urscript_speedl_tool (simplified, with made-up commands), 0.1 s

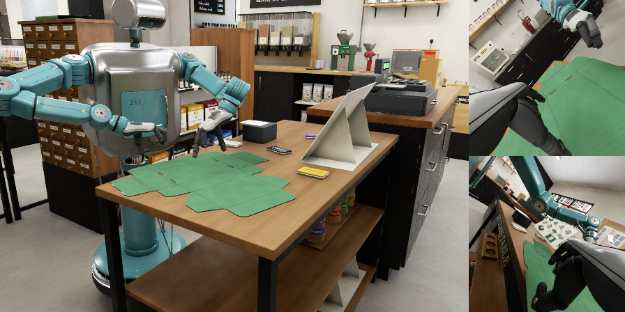R -275 369 1261, 41 90 18, 88 -44 18, 26, tips 16 19 106, 16 75 107, 6 44 74. L -79 345 1157, -1 100 -1, 75 1 66, 72, tips 15 12 123, 16 -105 124, 6 -44 75. Base. Camera 425, 0 30 95, 100 0 0

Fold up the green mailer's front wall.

right: speedl(in_tool([0.002, -0.051, 0.086, -0.19, 0.05, 0.01]), a=5)
right: rq_move(185)
right: set_thumb([0.000, 0.000, 0.000])
right: set_index([0.000, 0.000, 0.000])
right: set_middle([0.000, 0.000, 0.000])
left: speedl(in_tool([-0.003, 0.000, 0.141, -0.07, -0.05, 0.02]), a=5)
left: rq_move(65)
left: set_thumb([0.000, 0.000, 0.000])
left: set_index([0.000, 0.000, 0.000])
left: set_middle([0.000, 0.000, 0.000])
set_base([0.000, 0.000, 0.00])
